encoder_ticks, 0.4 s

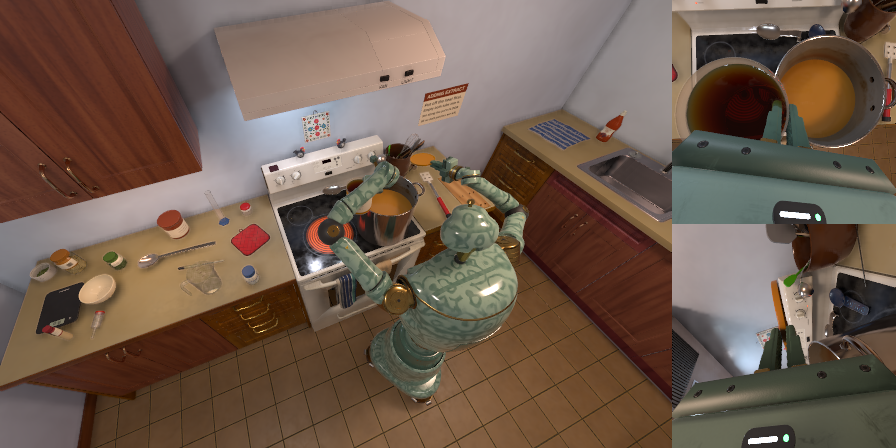R joints 64 60 -36 121 62 -72 -28, 580 -278 359, 95 20 -26, -26 -5 -97, 8. L joints 131 30 -90 99 -121 106 19, 510 101 410, 56 -6 -83, -25 -96 -10, 8. Torso joints 374. Base. Camera -231 534 1234, 58 -20 -79, -37 -93 -3
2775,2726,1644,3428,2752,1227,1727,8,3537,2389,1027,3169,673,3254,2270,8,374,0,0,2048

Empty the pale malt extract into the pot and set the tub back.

2774,2729,1645,3433,2751,1226,1730,0,3551,2384,1020,3170,670,3265,2262,0,374,1,-8,2048
